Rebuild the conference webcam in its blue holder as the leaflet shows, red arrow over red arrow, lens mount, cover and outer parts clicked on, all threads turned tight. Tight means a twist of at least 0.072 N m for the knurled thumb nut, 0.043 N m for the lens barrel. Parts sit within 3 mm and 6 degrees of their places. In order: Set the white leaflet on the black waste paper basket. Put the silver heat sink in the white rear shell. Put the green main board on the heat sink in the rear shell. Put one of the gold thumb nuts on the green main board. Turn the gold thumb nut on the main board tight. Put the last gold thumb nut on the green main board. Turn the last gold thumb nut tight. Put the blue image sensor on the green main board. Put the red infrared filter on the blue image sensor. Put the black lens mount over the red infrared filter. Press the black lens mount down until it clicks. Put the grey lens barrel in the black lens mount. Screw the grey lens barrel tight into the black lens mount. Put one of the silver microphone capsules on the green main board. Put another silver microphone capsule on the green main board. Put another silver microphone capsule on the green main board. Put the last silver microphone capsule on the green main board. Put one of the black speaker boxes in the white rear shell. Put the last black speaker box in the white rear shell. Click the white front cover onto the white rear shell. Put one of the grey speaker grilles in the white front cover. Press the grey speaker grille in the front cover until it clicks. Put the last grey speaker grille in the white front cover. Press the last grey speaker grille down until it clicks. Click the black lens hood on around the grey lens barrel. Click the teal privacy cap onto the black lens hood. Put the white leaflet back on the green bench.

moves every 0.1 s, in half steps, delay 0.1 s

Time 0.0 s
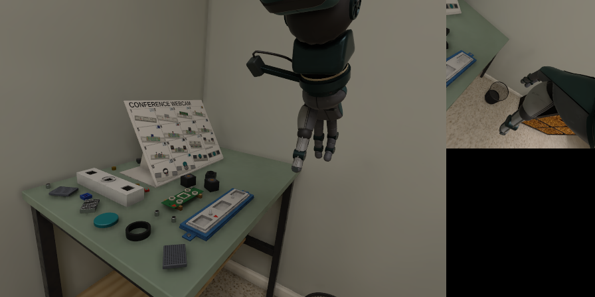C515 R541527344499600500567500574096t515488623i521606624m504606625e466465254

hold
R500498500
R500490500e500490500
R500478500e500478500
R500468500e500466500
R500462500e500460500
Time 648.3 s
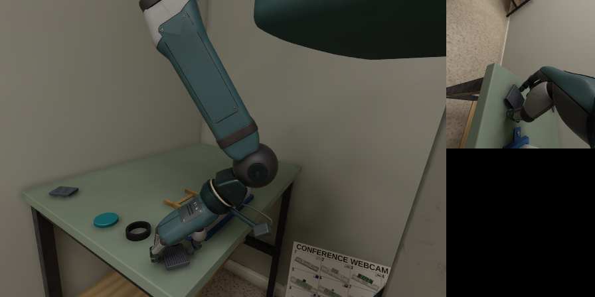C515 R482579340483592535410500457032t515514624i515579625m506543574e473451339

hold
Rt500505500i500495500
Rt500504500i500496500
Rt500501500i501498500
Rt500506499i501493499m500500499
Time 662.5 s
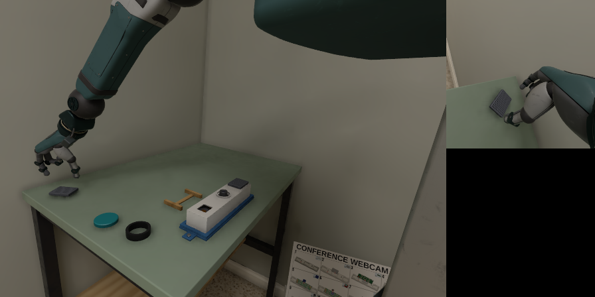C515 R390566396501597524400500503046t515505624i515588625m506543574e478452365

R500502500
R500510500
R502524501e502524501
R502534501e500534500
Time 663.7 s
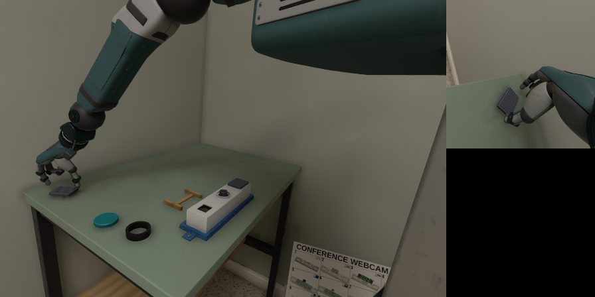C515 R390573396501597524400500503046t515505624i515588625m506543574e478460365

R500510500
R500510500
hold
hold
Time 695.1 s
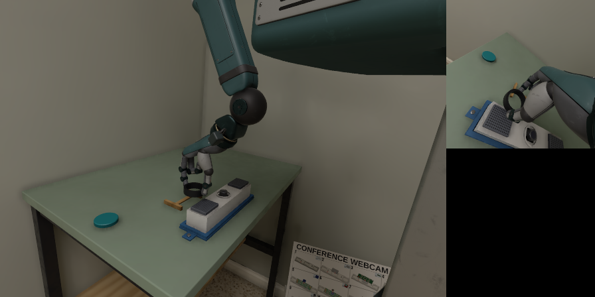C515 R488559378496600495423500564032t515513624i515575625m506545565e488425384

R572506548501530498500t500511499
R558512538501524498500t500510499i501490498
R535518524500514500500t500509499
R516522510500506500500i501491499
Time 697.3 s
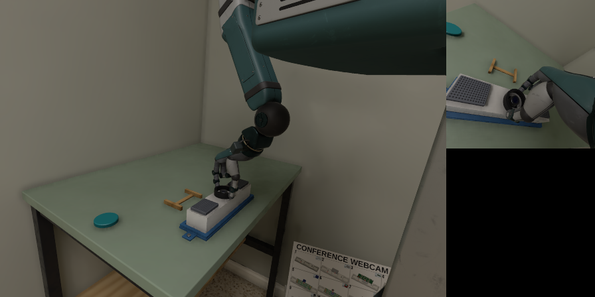C515 R505566389496600496441501581031t515513624i515574625m506545563e501434401

Rt501527495i503475493m500500501
R500502500t503540489i505463487
R501506498i505463486
R502512499t503541488i505462486m500500499
R503516497
R503520497t503538489i504463486
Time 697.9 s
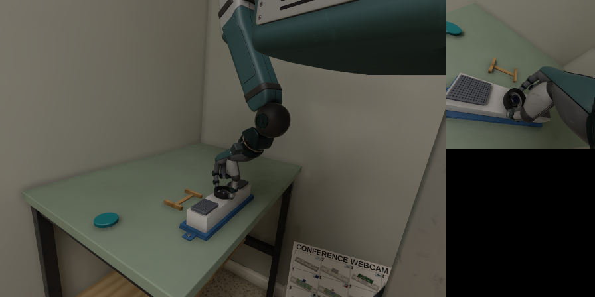C515 R505566389495600496441501581030t515515624i517574625m506545563e501435401

Rt503537490i503464487
Rt503534491i504465488
Rt503531492i505468490
Rt503528494i504471492
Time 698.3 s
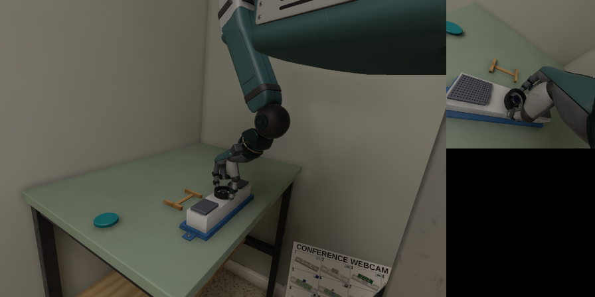C515 R505566389495600496441501581030t516515624i519574625m506545563e501435401

Rt502530493i501469490
R500508500
R501500502t503529494i504470491
R499496502
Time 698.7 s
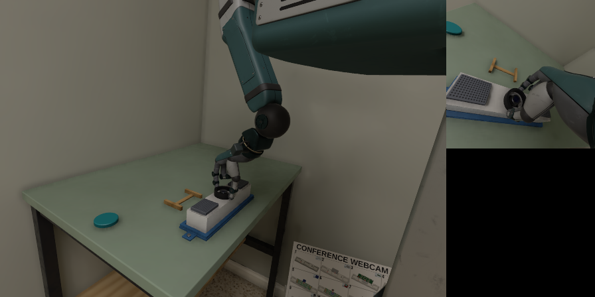C515 R505566389496600496441501581030t516514624i518574625m506545563e501435401

R498492499t501533492i501467489
Rt502534492
R500494500i503467489
Rt504532493i506469491
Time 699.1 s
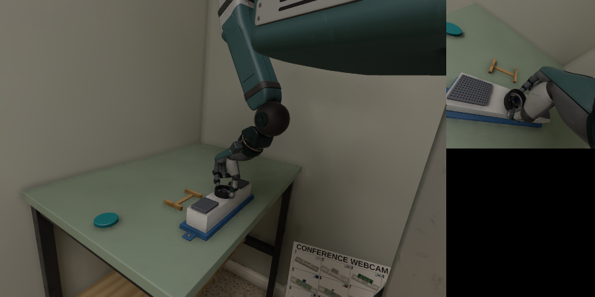C515 R505565389496600496441501581030t514514624i514574625m506545563e501434400

Rt503529494i505472492
Rt502526495i504474493
Rt500524495i501475493
Rt501524496i502476494
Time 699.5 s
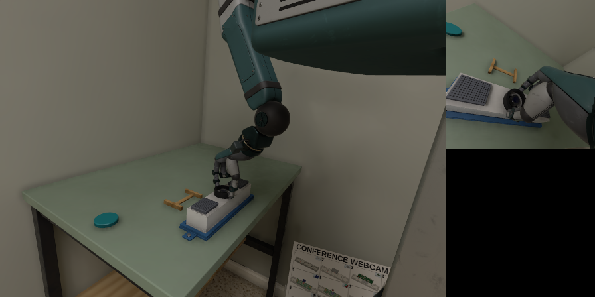C515 R505565389496600496441501581030t515514624i516574626m506545563e501434401

Rt501523496i503477494
R500498500i503477494
R500504500
R500508500t501527495i502474493
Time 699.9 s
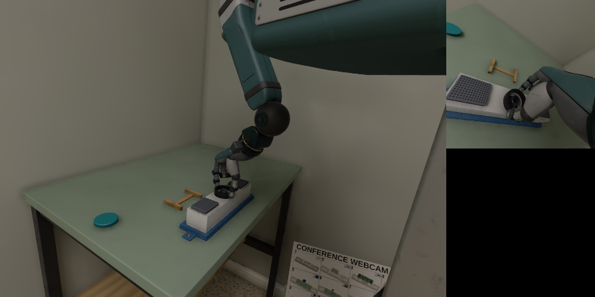C515 R505566389496600496441501581031t515514624i516574626m506545563e501434401

Rt501529494i503472492
Rt501531493i503470491
hold
hold
R502504501500500500500t500516498i502485497
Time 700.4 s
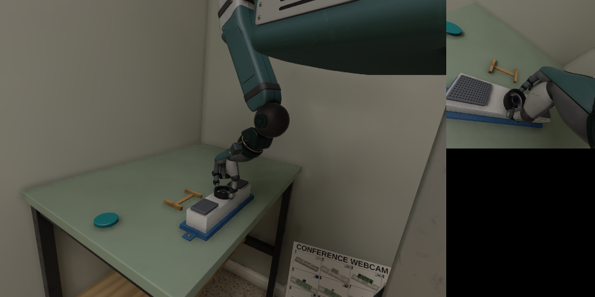C515 R505566389496600496441501581030t515514624i515574625m506545563e501435401

R502504501t501500500i501500500
Rt500498500i501502500
Rt500496500i500504500
Rt500493500i500509500m500499503
Rt500495500i500509500m500500506
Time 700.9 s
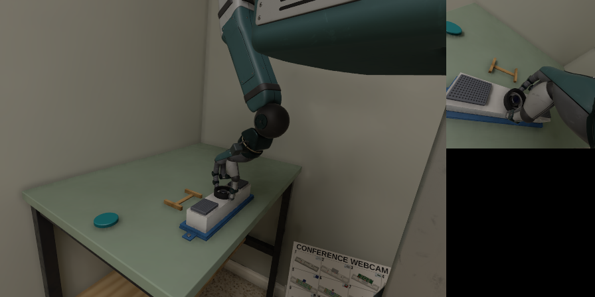C515 R505567389496600496441501581036t515510624i516577626m506545563e501435401

Rt500499500i500505500m500500506
Rt500502500m500500506
Rt500503500m500499505
Rm500499504
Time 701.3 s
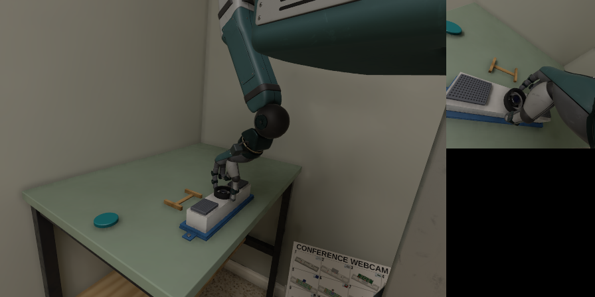C515 R505567389496600496441501581042t515508624i516584626m506544569e501435401

Rm500500503
hold
hold
R500480500
R498462499500498500500
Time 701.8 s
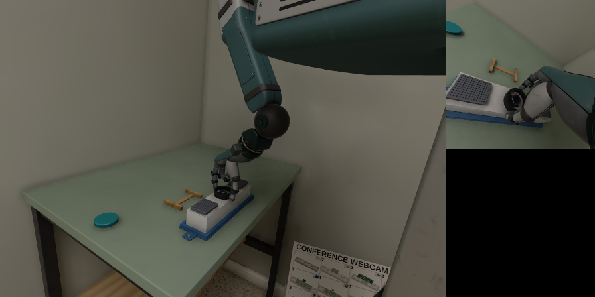C515 R505567389496600496441501581040t515509624i516584626m506544574e501435401

R483466493500494500500
R464480486500488500500t500498500i499502500
R435492479500478500500
R410498472500470500500
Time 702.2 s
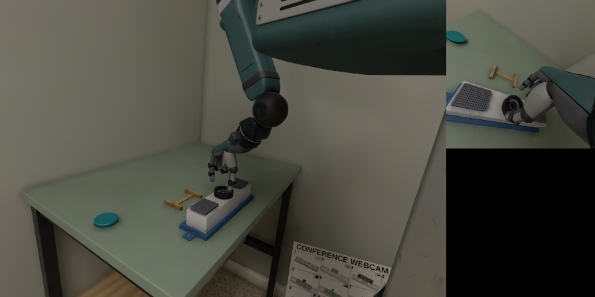C515 R500560387496600495436501576041t515509624i515585626m506544574e496426394

R397500467500470500500i500501500
R394500464499470502500
R392498461499472502500
R392498461499474502500
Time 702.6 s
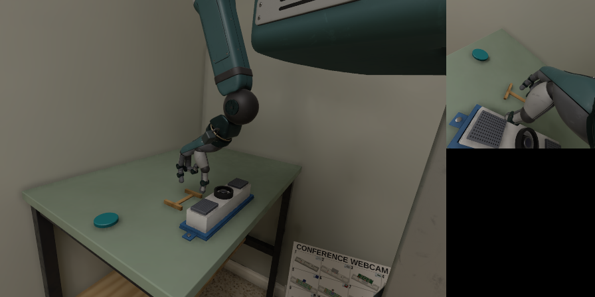C515 R478560381497600495420501560042t515508624i515586626m506544574e486421379

R392498463499476502500
R392500461500478500500
R392500461498482499500
R396500462499484502500
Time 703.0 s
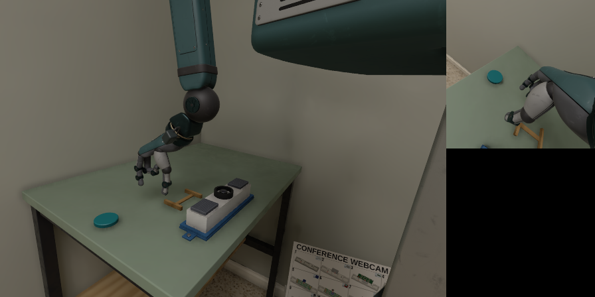C515 R458560374498600495412501547042t515508624i515586626m506544574e481420369

R409508468499486502500
R427520472499490502500
R455544482499494502500
R479562492
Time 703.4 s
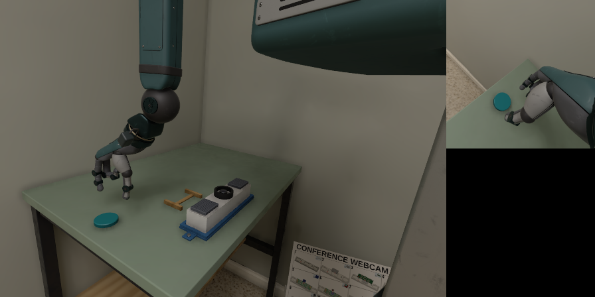C515 R437563367498600494407500537042t515508624i515586626m506544574e476425360

R494556498
R500538500
R502520499500500500500
hold
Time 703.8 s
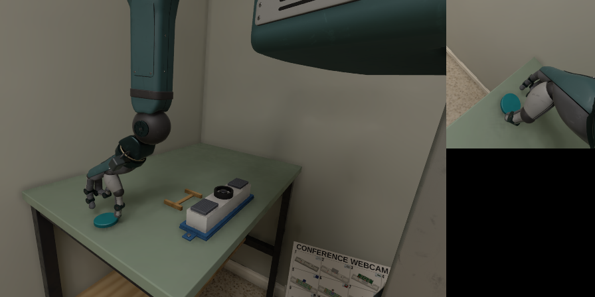C515 R435574367498600494407500536043t515508624i515586626m506544574e475434360

hold
hold
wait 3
R499512502
R501522502
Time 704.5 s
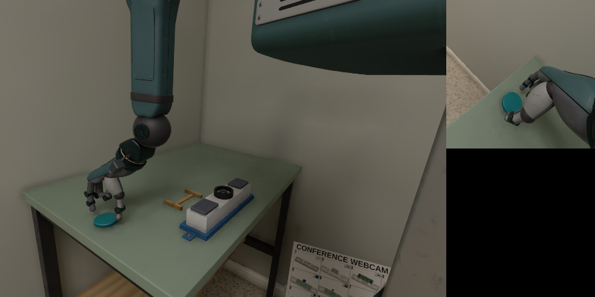C515 R435574366498600494407500536043t515508624i515586626m506544574e475434360

R504522501
R502516501
hold
R502502501
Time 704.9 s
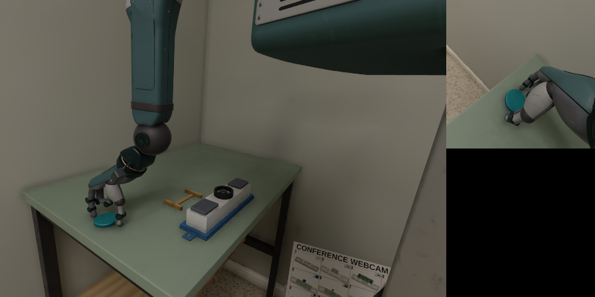C515 R436579367498600494407500536043t515508624i515586626m506544574e475439360

Rt500506500i500495500
Rt500502500i500499500
Rt500506500i500495500m500500499
Rt501510499i501490499m500500497
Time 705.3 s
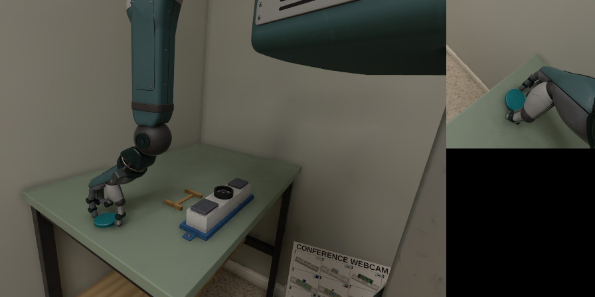C515 R436579367498600494407500536038t515511624i515584626m506544574e475439360

Rt501513499i501487499
Rt500513499i501487499m500500497
Rt500513499i501487499m500500497
Rm500500497
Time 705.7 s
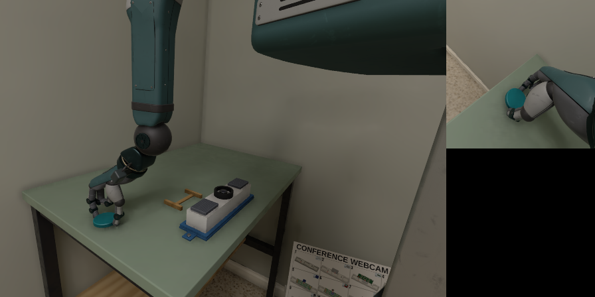C515 R436579367498600494407500536030t515516624i515579625m506544571e475439360

Rt501513498i501486498m500500497
Rm500500497
Rm500500497
R500498500
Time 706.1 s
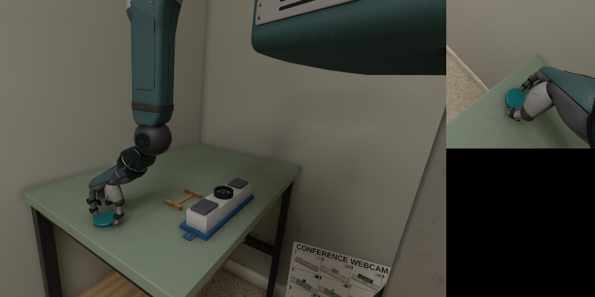C515 R436579367498600494407500536030t515517624i515579625m506544566e475439360

R500478500m500500497
R500454500
R499430502
R503420503m500501499
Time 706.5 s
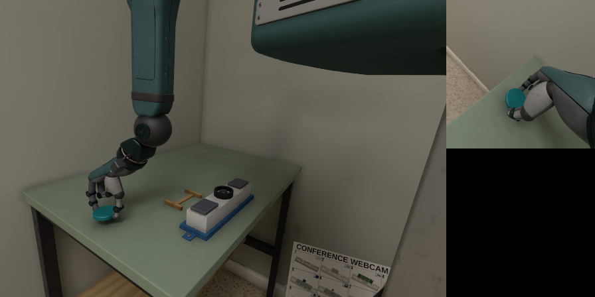C515 R436572367498600494407500536030t515516624i515579625m506544564e475434360

R523432508500504500500
R546454514500506500500
R571478521500510500500
R590492528500514500500
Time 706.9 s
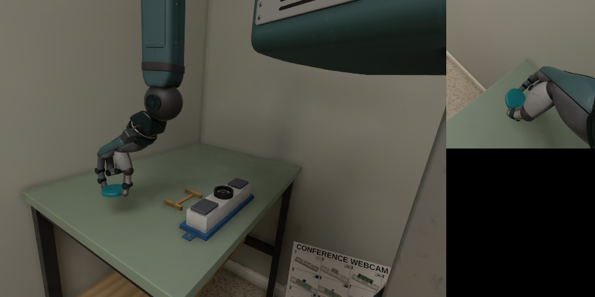C515 R445559370497600494409500541030t515516624i515579625m506545563e479419363

R599500532500518500500
R603502533500520500500
R604502536501520498500
R604500536501522498500
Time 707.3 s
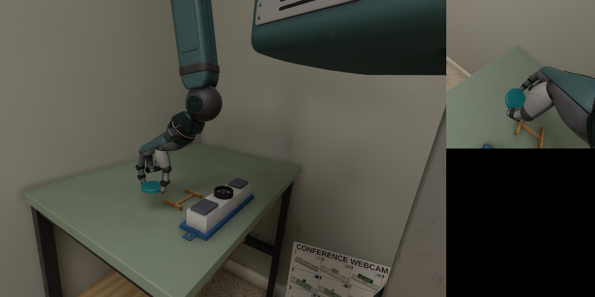C515 R464559375496600494414500551030t515516624i515579625m506545563e482419370

R602500535500524500500
R605500534500526500500
R605502534501530498500
R602502535501530498500
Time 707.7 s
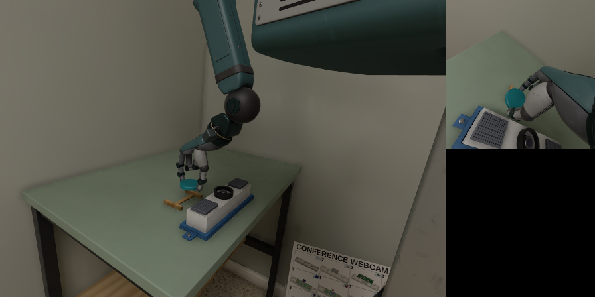C515 R486559382495600495425500566030t515516624i515579625m506545563e488422384

R589502530501528498500
R572502525500524500500
R547510517500516500500
R527516509501508498500
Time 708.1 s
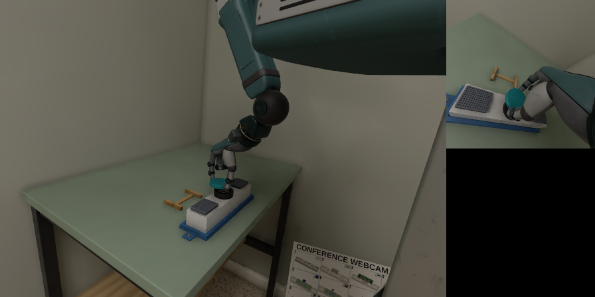C515 R504560388494600496440500580030t515516624i515579625m506545563e500429399

R511512505501504498500
hold
hold
R502500501
hold
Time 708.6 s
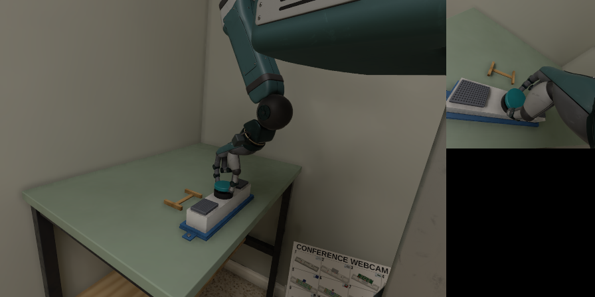C515 R505561388495600496442500581030t515516624i515579625m506545563e501430400

hold
hold
R500504500498504501500
R501506502498506501500
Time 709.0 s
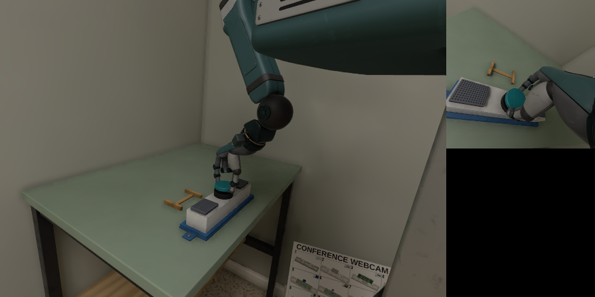C515 R505562388494600495443501582030t515516624i515579625m506545563e501431400

R501508502498504501500
R500508500
hold
hold
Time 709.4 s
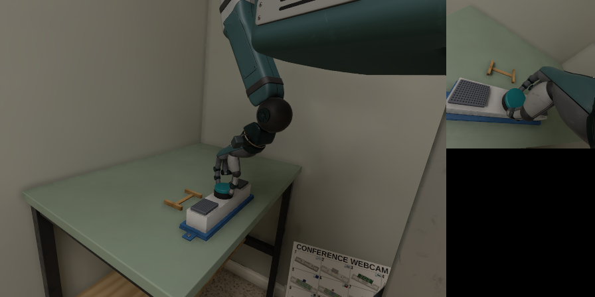C515 R505563388494600494444501583030t516516624i515579625m506545563e502432401

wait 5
Rt500517497i502484498
Rt501529493i503473494m500500501
R500502500t502539487i504463488
R502506501i504462487
R502512499t502539487i506461487m500500499
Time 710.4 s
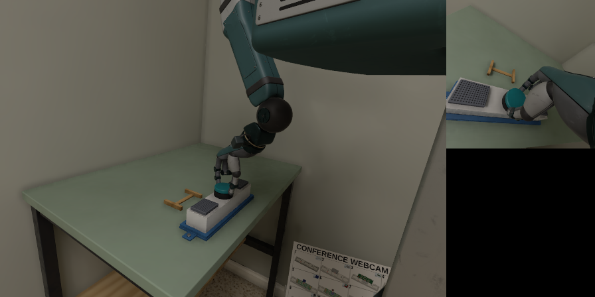C515 R505563388494600494444501583029t516518624i513578625m506545564e502432401

R502516499
R505520497
hold
hold
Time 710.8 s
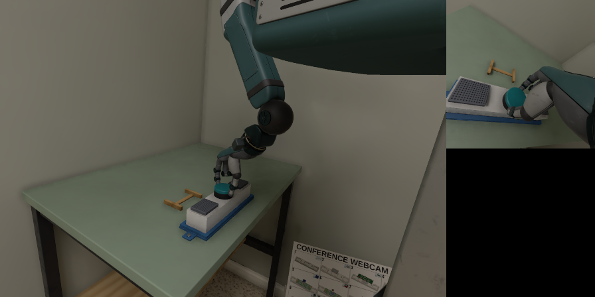C515 R506564388493600495444500583028t517518624i517579625m506545563e502434401

R500508500
R498502501
R498498501
R499494502
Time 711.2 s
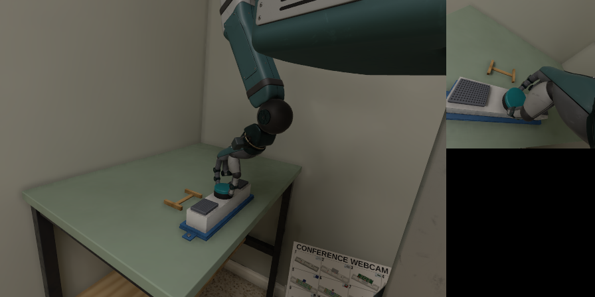C515 R506563388494600494444501583029t516518624i517578625m506545563e502433401

Rt503538488i503463488
R500496500t503536488i503464488
Rt503533490i502467490
hold
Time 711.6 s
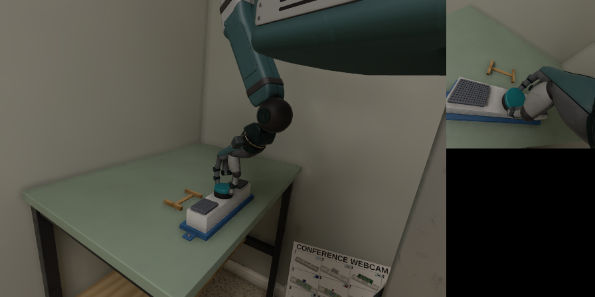C515 R506563388494600494444501583029t516518624i519578626m506545563e502432401

Rt503535489i501465489
hold
hold
R500502500t503534490i502466490
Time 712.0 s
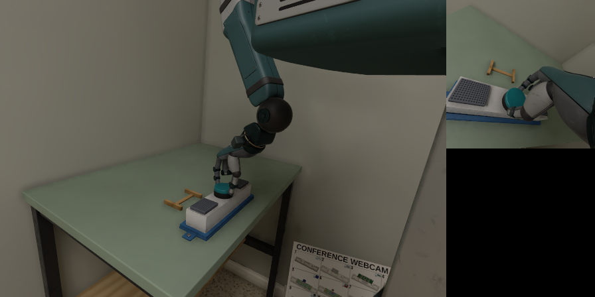C515 R506563388494600494444501583029t516518624i517578625m506545563e502432401

R500508500
hold
Rt503531491i504470492
hold
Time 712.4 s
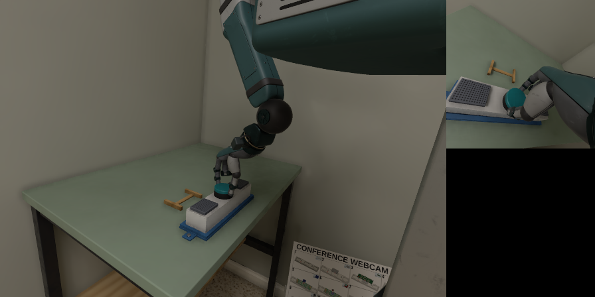C515 R505564388494600494444501583029t516517624i514578625m506545563e501433401

hold
Rt501525494i502476495
Rt500509499i500492499
Rt499499500i499501500
R500506500t500497500i500503500
Rt500496500i500505500
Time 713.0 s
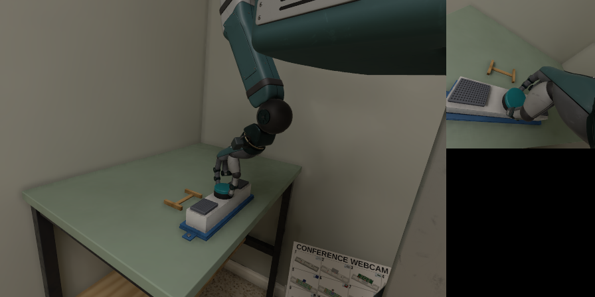C515 R506564388494600494444501583032t516515624i515579625m506545563e502433401

Rt500492500i500507500m500499505
Rt499494500i500504500m500499506
Rt499497500i499500500m500500507
Rt499501500i500498500m500500506
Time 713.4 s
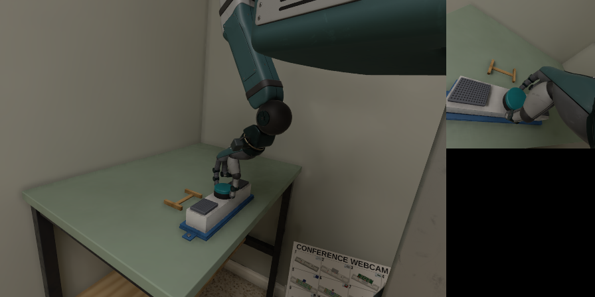C515 R506564388494600494444501583041t516508624i515586625m506544568e502433401

Rm500500505
Ri500499500
Rm500500502
hold
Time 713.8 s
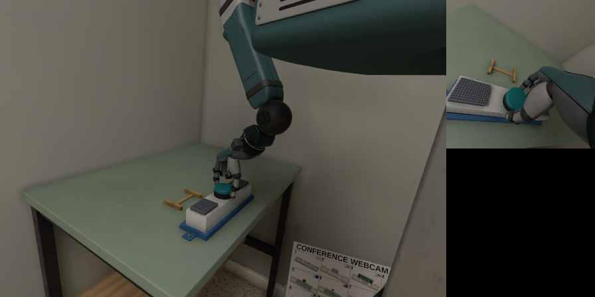C515 R506564388494600494444501583039t515510624i515584625m506544573e502433401

R500496500
R500482500
R499468504
R497468520500504500500
R494478538500508500500
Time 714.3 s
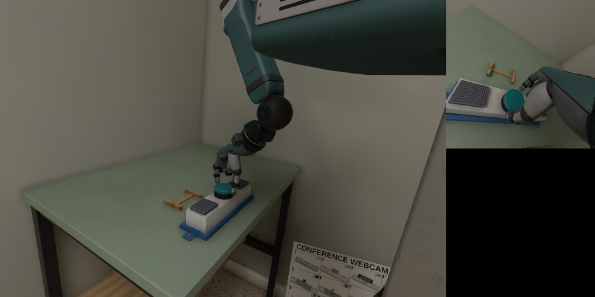C515 R505560389494600494444501583039t515510624i515583625m506544574e503427401

R490484553500510500500
R490486560500510500500
R494490548500508500500
R495492534
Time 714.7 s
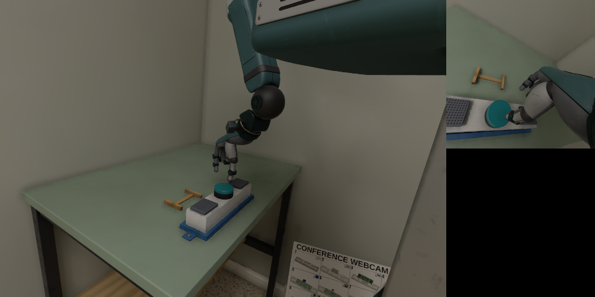C515 R504557399493600495450501586039t515510624i515583625m506544574e507421403

R498496516500502500500
R500498506
hold
hold
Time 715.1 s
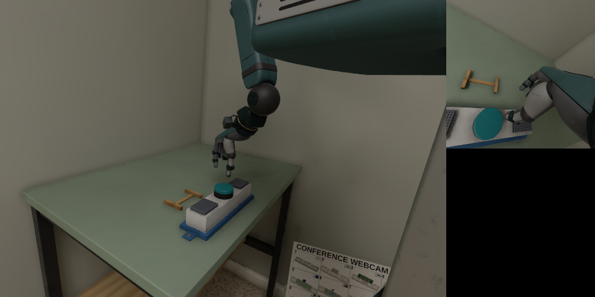C515 R503556403493600495452501588039t515510624i515583625m506544574e509419403

hold
Rt500498500i501503500m500500504
Rt500491501i502511501m499501521
Rt500483500i504517500m498522542
Rt500481498i505515499m498555544
Ri504512498m499554529
